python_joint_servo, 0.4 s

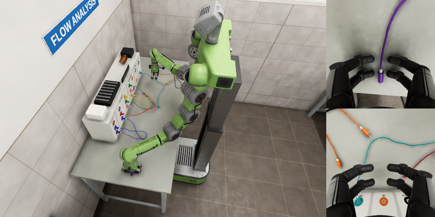R joints 28 -21 67 56 134 129 14, 428 -382 116, 0 1 -100, -2 100 1, 26, tips 18 -21 131, 18 21 131, -18 21 130, -18 -21 130. L joints 38 4 23 63 144 110 112, 416 463 -2, 0 0 -100, -100 -10 0, 25, tips 18 21 131, 18 -21 131, -18 -21 131, -18 21 131. Torso joints 847. Base. Camera 124 901 1284, 11 -62 -78, -98 -18 0
right.servo_j([0.494, -0.360, 1.172, 0.980, 2.339, 2.252, 0.252])
right.gripper.move(0.026)
right.move_thumb(0.018, -0.021, 0.131)
right.move_index(0.018, 0.021, 0.131)
right.move_middle(-0.018, 0.021, 0.130)
right.move_ring(-0.018, -0.021, 0.130)
left.servo_j([0.670, 0.068, 0.409, 1.102, 2.522, 1.917, 1.953])
left.gripper.move(0.025)
left.move_thumb(0.018, 0.021, 0.131)
left.move_index(0.018, -0.021, 0.131)
left.move_middle(-0.018, -0.021, 0.131)
left.move_ring(-0.018, 0.021, 0.131)
torso.move(0.847)
base.move(0.000, 0.000, 0.000)

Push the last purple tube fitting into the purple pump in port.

right.move_index(0.018, 0.022, 0.131)
right.move_middle(-0.018, 0.021, 0.131)
left.gripper.move(0.011)
left.move_thumb(0.018, 0.013, 0.131)
left.move_index(0.018, -0.013, 0.131)
left.move_middle(-0.018, -0.013, 0.131)
left.move_ring(-0.018, 0.013, 0.131)
